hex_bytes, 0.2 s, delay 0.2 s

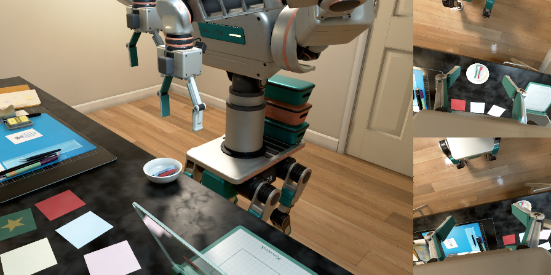R -166 265 994, 0 100 0, 69 0 -72, 144. L -63 337 805, -1 100 0, 69 0 -72, 113. Camera 1244, 0 43 90, 100 -1 0

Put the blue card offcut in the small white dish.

800801800800800800002800801800800800800000
